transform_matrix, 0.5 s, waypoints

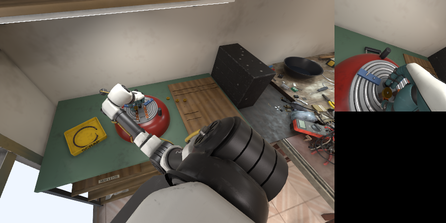R 499 -348 141, 0 1 -100, 40 -92 0, 33, tips 13 23 124, 24 70 125, 5 70 125, -10 41 59, -22 40 54. Base. Head -51 51. Camera 39 -63 732, 40 -49 -78, -78 -63 0
matrix: 0.917 0.399 0.004 0.499 0.399 -0.917 0.007 -0.348 0.006 -0.005 -1.000 0.141; gripper: 0.033; thumb: 0.013 0.023 0.124; index: 0.024 0.070 0.125; middle: 0.005 0.070 0.125; ring: -0.010 0.041 0.059; little: -0.022 0.040 0.054
base: 0.000 0.000 0.000
head: -0.890 0.888

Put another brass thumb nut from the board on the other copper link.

matrix: 0.920 0.392 0.003 0.495 0.392 -0.920 0.008 -0.359 0.006 -0.006 -1.000 0.171; thumb: 0.015 0.023 0.124; index: 0.023 0.070 0.126; middle: 0.006 0.070 0.125; ring: -0.010 0.041 0.063; little: -0.021 0.038 0.059
